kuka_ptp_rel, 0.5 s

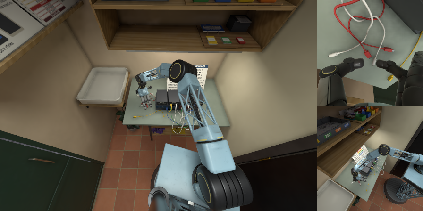R joints -26 74 33 68 -33 52 -166, 625 576 57, -14 3 -99, -69 -72 7, 30, tips 0 -27 158, 30 122 160, 0 26 160, -30 125 157. Torso joints 701. Base. Camera 8 223 999, 53 16 -83, 28 -96 0

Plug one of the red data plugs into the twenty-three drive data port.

PTP_REL {A1 -0.24, A2 0.69, A3 -0.22, A4 -0.49, A5 -0.04, A6 -0.39, A7 0.40}
GRIP(29.3)
